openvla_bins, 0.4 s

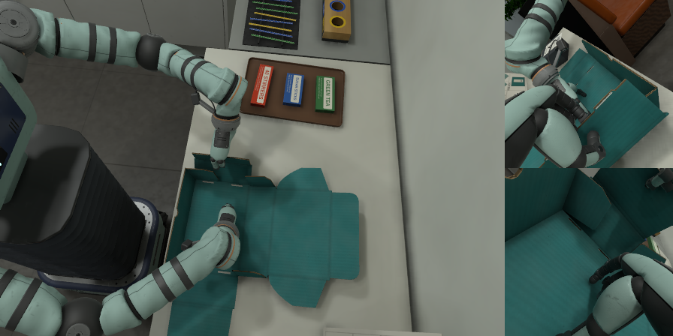R -68 152 952, -3 42 91, 20 -89 41, 51, tips 15 -7 102, 12 77 102, 5 37 62. L -81 -20 909, -2 34 94, 12 -93 34, 0, tips 15 -29 90, 16 -41 92, 5 -38 53. Base. Camera 941, 3 -42 -91

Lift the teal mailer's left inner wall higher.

128 128 128 128 128 128 43 128 142 124 130 116 127 128 128 126 128 128 128 128 128 128 15 128 134 129 127 123 129 128 128 129 128 128 128
